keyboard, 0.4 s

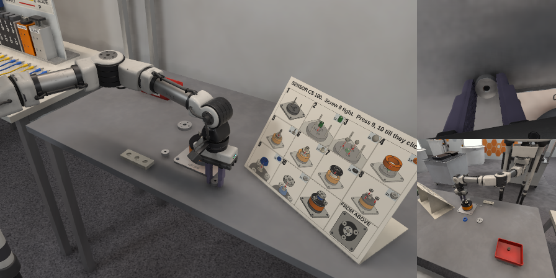R 21 676 777, 0 100 0, -88 0 47, 24. Base. Camera 693, 0 57 82, 100 0 0

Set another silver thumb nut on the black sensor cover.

> d1 r15 w3 e1 x10
